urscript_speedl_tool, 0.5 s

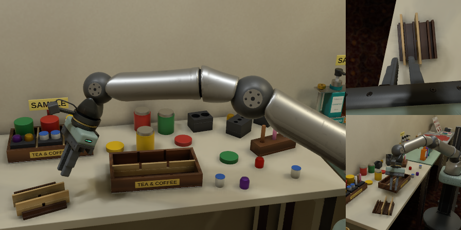R -258 644 1008, -40 89 -22, -47 0 88, 18. Camera 1573, 1 44 90, 100 -2 0

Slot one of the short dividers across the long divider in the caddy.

speedl(in_tool([0.000, 0.001, 0.119, -0.01, -0.02, 0.00]), a=5)
rq_move(213)
